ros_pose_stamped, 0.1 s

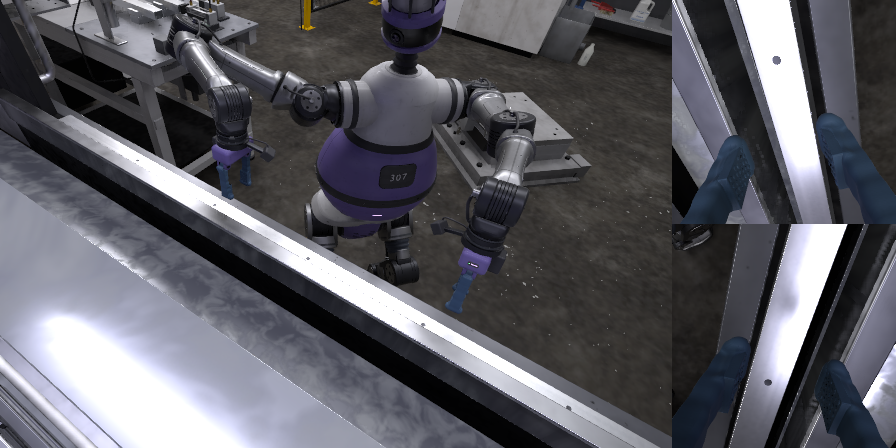R 265 -469 1030, 4 -4 -100, 72 -69 5, 47. L 645 -71 1036, 22 -12 -97, -70 67 -24, 46. Camera 960 -444 1633, -65 22 -73, 23 97 9
right_pose: {position: {x: 0.2653, y: -0.4691, z: 1.0295}, orientation: {x: 0.918, y: 0.395, z: 0.009, w: 0.025}}
right_gripper: {position: 0.0473}
left_pose: {position: {x: 0.6454, y: -0.0711, z: 1.0364}, orientation: {x: -0.396, y: 0.910, z: -0.099, w: 0.080}}
left_gripper: {position: 0.0457}

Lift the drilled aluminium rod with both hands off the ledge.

right_pose: {position: {x: 0.2654, y: -0.4692, z: 1.0293}, orientation: {x: 0.919, y: 0.394, z: 0.008, w: 0.024}}
right_gripper: {position: 0.0630}
left_pose: {position: {x: 0.6452, y: -0.0714, z: 1.0360}, orientation: {x: -0.395, y: 0.910, z: -0.098, w: 0.080}}
left_gripper: {position: 0.0640}
